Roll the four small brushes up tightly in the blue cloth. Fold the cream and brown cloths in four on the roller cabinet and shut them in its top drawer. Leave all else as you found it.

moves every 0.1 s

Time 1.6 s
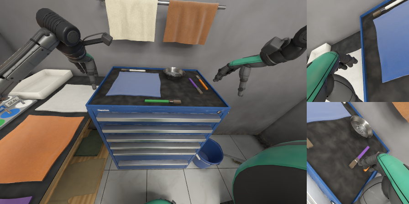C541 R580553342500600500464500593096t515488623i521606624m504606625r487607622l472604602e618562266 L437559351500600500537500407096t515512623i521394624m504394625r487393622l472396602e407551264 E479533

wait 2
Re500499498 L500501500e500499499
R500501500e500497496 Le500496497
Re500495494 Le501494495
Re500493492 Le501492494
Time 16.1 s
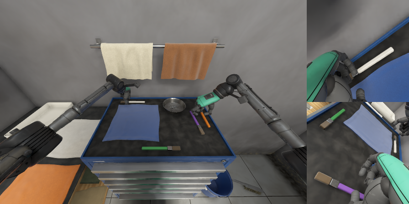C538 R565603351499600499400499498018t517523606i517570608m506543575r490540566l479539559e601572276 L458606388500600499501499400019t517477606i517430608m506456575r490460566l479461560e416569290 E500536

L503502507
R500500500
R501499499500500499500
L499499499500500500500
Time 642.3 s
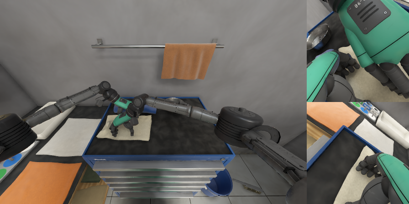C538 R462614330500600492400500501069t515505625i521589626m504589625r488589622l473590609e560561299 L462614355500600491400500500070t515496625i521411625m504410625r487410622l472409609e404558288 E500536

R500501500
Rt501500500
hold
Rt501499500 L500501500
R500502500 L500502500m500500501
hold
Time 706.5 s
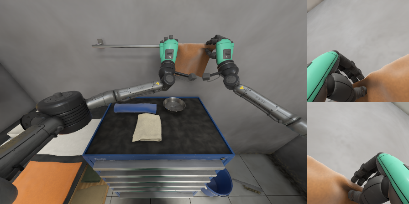C538 R570523392488502599500400502015t515527625i521556627m504559626r487557623l472552609e612563270 L522524391513503599500600497010t515468625i521444625m504442626r486444623l472447609e441550303 E500536

Rt500510498i499495498m500496499r501496498l501500500 Lt501483495i500509497m500505498
Rt501515497i499493497m500494499r500497499l500501500 Lm500505498r501504498
Rt501519496i499491496m500493498r500497499
Rt502518495
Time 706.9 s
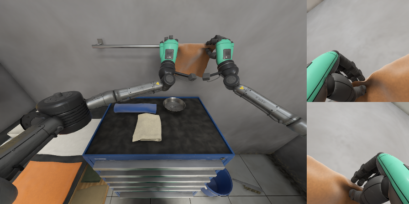C538 R570523392488502599500400502012t514530625i521556627m504558627r487557622l473551609e612563270 L522524391513503599500600497006t515466625i522446625m504444625r487445622l472449609e441550303 E500536

Rt502518495i499490496r501496499
Rm501493497l500499500 Lr500502499
hold
hold
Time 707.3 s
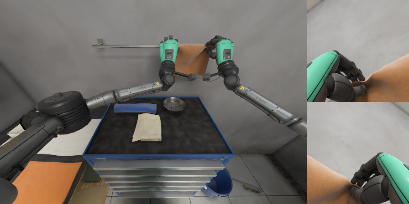C538 R570523391488502599500400502005t514535624i521553625m504557626r488556622l472551609e612563270 L522524391513503599500600497006t515466625i522446625m504444625r487446621l472449609e441550303 E500536

Lt501485495
hold
hold
hold
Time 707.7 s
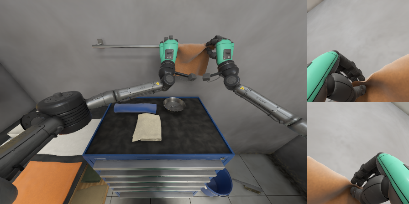C538 R570523391488502599500400502005t514535624i521553625m504557626r488556622l472550609e612563270 L522524391513503599500600497006t515466625i522446625m504444625r487446621l472449609e441550303 E500536

hold
hold
hold
hold
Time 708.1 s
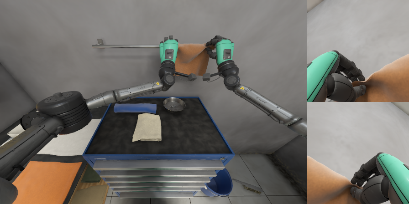C538 R570523391488502599500400502005t514535624i521553625m504557626r488556622l472550609e612563270 L522524391513503599500600497006t515466625i522446625m504444625r487446621l472449609e441550303 E500536

hold
hold
hold
R500503505t503515495i499492497m500493497r500496498 L499502504t501483494i499509497m500505498
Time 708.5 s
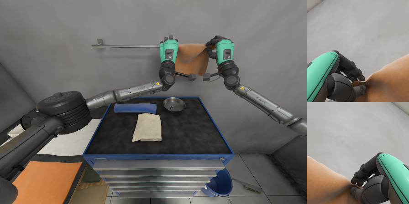C538 R570523391488502599500400502005t514535624i521553625m504557626r488556622l472550609e612563270 L522524391513503599500600497006t515466625i522446625m504444625r487446621l472449609e441550303 E500536

R500502502499500500500t503520493i499489496m500492496 L499501502t502478492i499511496m500506498
R500501500498500500500t503521492e504495497 L498500500499500500500t502478492
R500501498e505494496 L498499498t502478492i498512495m501506498r501502499
R500500497i499488495m501492497 L499499496499500500500
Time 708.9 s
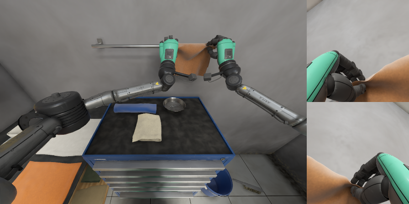C538 R570523389488504599500400504003t514536624i521553626m504556625r487553621l472550609e613561267 L522524389513504599499600496003t515463624i522446626m504445625r488447621l472449609e439550302 E500536

R499499495499500500500 L499499495t502478492i498513495l500501500
R500497494 L499498494499500500500
R501497493499500500500t503521492i499487495l500499500 L499497493499500500500
R500497492498500500500m500493497 L500497492499500500500m500506497e496496500
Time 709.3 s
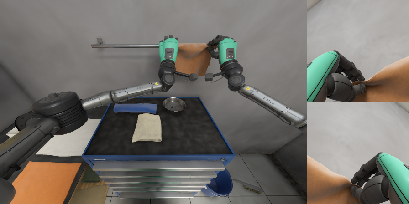C538 R570523387488505599500400505003t514536624i521554626m504555625r488552621l472550609e615560265 L521523387513505599500600495003t515463624i520445626m504445625r488448620l472450609e438550302 E500536

R500497493 L500498492499500500500t503478491i500514494l501501500
R500497493 L500497492499500500500
R500498494499500500500 L499497494r500499500
R499499496 L499498496499500500500i498514495
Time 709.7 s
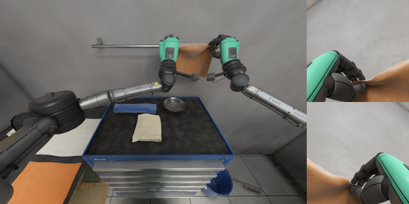C538 R570522384488507599500400507002t514536624i520553626m504554625r488552621l472549609e617559263 L521522384513507599500600493002t516463624i522446626m504445625r488448620l473451609e436549302 E500536

hold
R500500499
Lm500506498
hold
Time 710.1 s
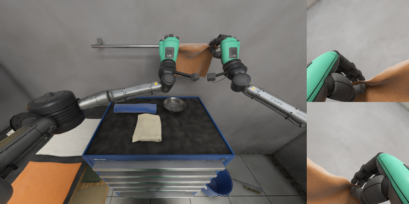C538 R570522384488507599500400507002t514536624i520553626m504554625r488552621l472549609e617559263 L521522384513507599500600493002t515463625i521446626m504446625r488447620l473451609e436549302 E500536

Li499514494
Lt502477491m501506497
hold
hold
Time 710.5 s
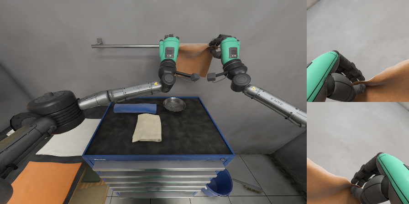C538 R569522384488507599500400507002t514536624i520553626m504554625r488552621l472549609e617559263 L521522384513507599500600493002t515463625i521446626m504446625r488447620l473451609e436549302 E500536

hold
hold
Rm501493497
hold
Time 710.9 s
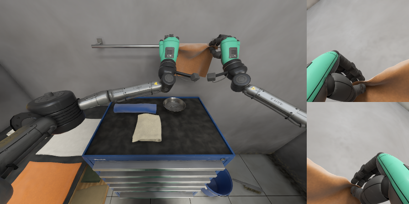C538 R569522384488507599500400507002t514536624i520553626m504554625r488552621l472549609e617559263 L521522384513507599500600493002t515463625i521446626m504446625r488447620l473451609e436549302 E500536

hold
hold
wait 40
R500496492496501500500 L500496492495500500500
R501494483491501500500 L500493483491500500500
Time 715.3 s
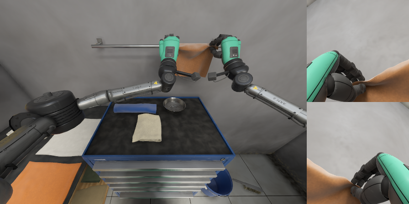C538 R570521382489511599500401511002t514536624i520553626m504554625r488552621l472549609e618558262 L521522382513511598500599489002t515463625i521446626m504446625r488447620l473451609e435549301 E500536

R501492477488500500500i500487495 L500491477489500500500
R501493477488500500500 L499492477488500500500
R500493478488500500500 L499493478488500500500e495494500
R500496479487500500500t503522492 L500495479487500500500e498492501
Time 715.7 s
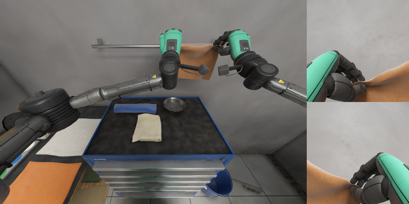C538 R570520373489527596500404527002t514536624i522552626m504554625r488552621l472549609e623549254 L521520373513527595500596473002t515464625i521446626m504446625r488447620l473451609e433548302 E500536

R501498478486500500500 L501498479486499500500e500493501
R502501478485501500500 L501500478485499500500e502495501
R503501477485500500500i498487495m500493497 L501501476485500500500m500506498e504494501
R502503477484500500500t503523491 L501502476485500500500i499514495
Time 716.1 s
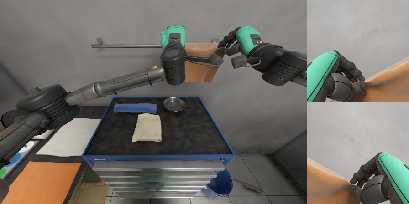C538 R570520364489545588501411546002t514535624i522552626m504554625r488552621l472549609e626541246 L521521363513546588500589454002t515464625i521447626m504447625r488447620l473451609e433545302 E500536

R502504477484500500500 L501504477485500501500
R501506478484500500500 L502506478485500501500
R503510480484500500500m501493497 L502509479484500500500t503475490
R503514481483500500500 L503512480483500500500
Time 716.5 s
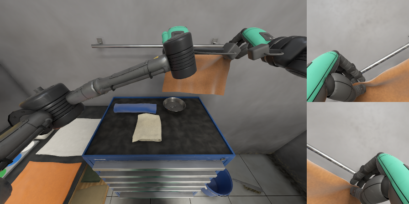C538 R571524355489564576501423564002t514535625i522551626m504553625r488552620l472549609e627537239 L522524354513564576500577436002t515465625i521448626m504448625r488447620l473451609e436545302 E500536

R504518482482500500500 L503518482482500500500
R503522483481499500500 L504522483482500500500
R504524484481500500500 L504524484481500501500e511504500
R504525485481500500500 L504525485481500501500e509498500
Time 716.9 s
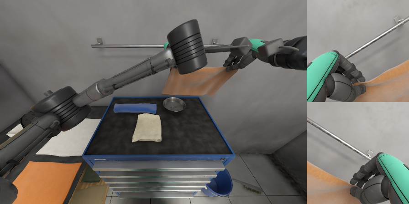C538 R573534347489581558501442581002t514535625i522551626m504553625r488552620l472549609e628535235 L524534347513581557499558419002t515465625i521448626m504448625r488447620l473451609e440547302 E500536

R505526485481500500500 L504525485481500500500i499513494e503490501
R505526485481500500500 L504527485481500500500e500486501
R504526486483500500500 L503526486483500501500m501505498e498485501
R503524487485500500500 L503525487485500501500i498513495e497486501
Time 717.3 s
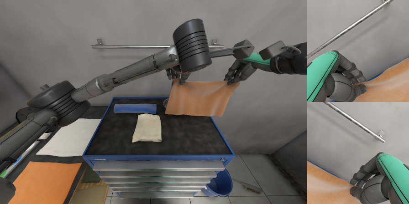C538 R574546341488592537501463593002t514535625i522551626m504553625r488552620l472549609e628535234 L526546340513592536499537407002t515465625i522448626m504448625r488447620l473451609e440543303 E500536

R503526487487500500500 L503525487487500500500e496490501
R503525487488500500500 L503525487488500500500e497493500
R503524488488500500500 L503524488488500500500e498495500
R502525488488500500500 L503524488488500500500e498495500
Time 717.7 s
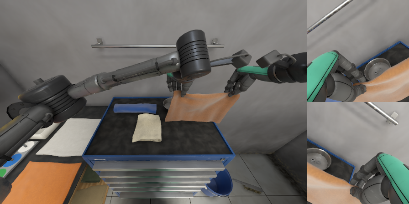C538 R575555335488597521501479598002t514535625i522551626m504553625r488552620l472549609e628534233 L527556334513597520499521402002t515465625i522448626m505448625r488447620l473451609e439539303 E500536

R502527488488500500500 L502526488488500500500e497496500
R503524488489500500500 L502524488488500500500e497495500
R503525488488500500500 L502525488488500500500e498497500
R502525488489500500500 L502525489489500500500e500503500
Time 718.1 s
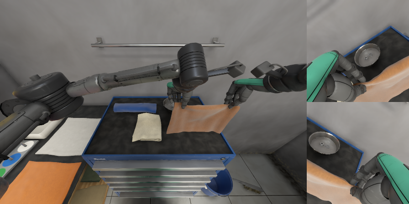C538 R576566329487599504501496600002t514535624i522551626m504553625r488552620l472549609e628535232 L528566328513599504499504400002t515465625i522449626m505448625r488447620l473451609e438537303 E500536

R501514493493500500500 L502514493493500500500
R501505497i498488495
L500501499
hold
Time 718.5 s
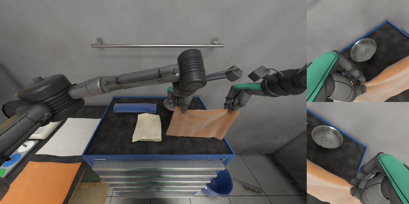C538 R577569328487599500501500600002t514535624i521551626m504553625r488552620l472549609e628535232 L528569327513599500500500400002t515465625i522449626m505448625r488447620l473451609e438539303 E500536

hold
hold
hold
hold
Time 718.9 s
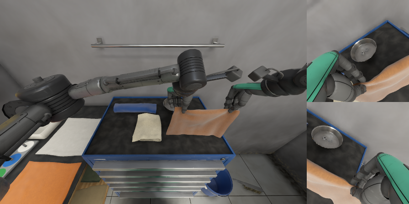C538 R577569328487599501501500600002t514535624i521551626m504553625r488552620l472549609e628535232 L528569327513599500500500400002t515465625i522449626m505448625r488447620l473451609e438539303 E500536

hold
hold
hold
hold
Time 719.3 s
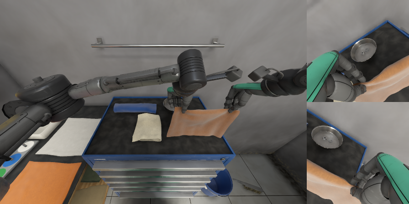C538 R577568328487599501501500600002t514535624i521551626m504553625r488552620l472549609e628535232 L528569327513599500500500400002t515465625i522449626m505448625r488447620l473451609e438539303 E500536

hold
hold
hold
hold
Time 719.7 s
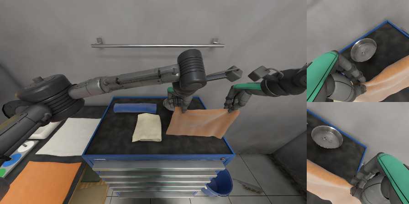C538 R577568328487599501501500600002t514535624i521551626m504553625r488552620l472549609e628535232 L528569327513599500500500400002t515465625i522449626m505448625r488447620l473451609e438539303 E500536

hold
hold
hold
hold
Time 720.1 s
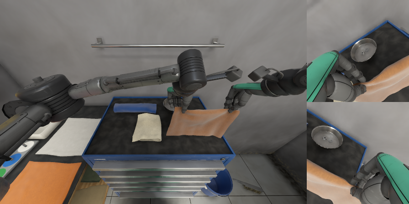C538 R577569328487599501501500600002t514535624i521551626m504553625r488552620l472549609e628535232 L528569327513599500500500400002t515465625i522449626m505448625r488447620l473451609e438539303 E500536

hold
hold
R500501500
R500505498 L499504498
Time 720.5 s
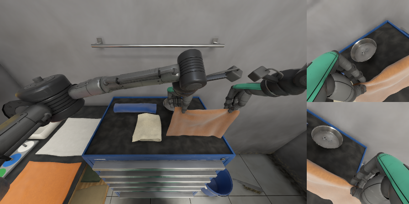C538 R577569328487599501501500600002t514535624i521551626m504553625r488552620l472549609e628535232 L528569327513599500500500400002t515465625i522449626m505448625r488447620l473451609e438539303 E500536

R500510497499499499500 L499510497
R500512497 L499513497500500501500
R500512499 L500513499
R500513502 L500513502
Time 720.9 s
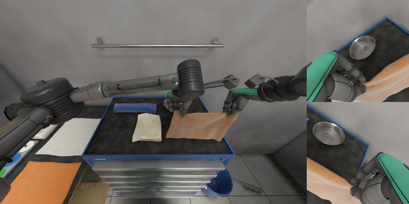C538 R577574327488599500500500600002t514535624i521551626m504553625r488552620l472549609e628535231 L528574326512599500500500400002t515465625i522449626m505448625r488447620l473451609e438541303 E500536

R500513504 L500513504
R500513505 L499512506
R500512506 L500512506
R500512507 L500512507499500500500
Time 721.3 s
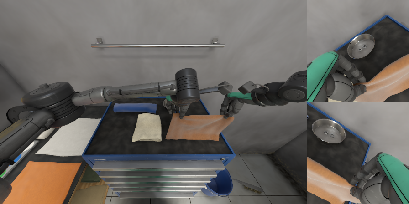C538 R577579329488599499500501600002t514535624i521551626m504553625r488552620l472549609e628536233 L528579329512599500500500400002t515465625i522449626m505448625r488447620l473451609e437543302 E500536

R500512508 L500512508
R500512509499500500500 L500512509499500500500
R500512510 L500512510499500500500
R499512511499500500500 L500512511498500500500
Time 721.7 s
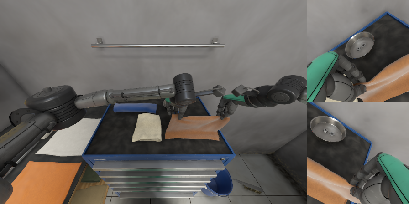C538 R577584333488599498500502600002t514535624i521551626m504553625r488552620l472549609e628538237 L528584332511599498499498400002t515465625i522449626m505448625r488447620l473451609e437546302 E500536

R499512511499500500500 L500512511
R500512511498500500500 L500512511498500500500e499502499
R500512511 L500511511
R500511511499500500500 L500511511499500500500
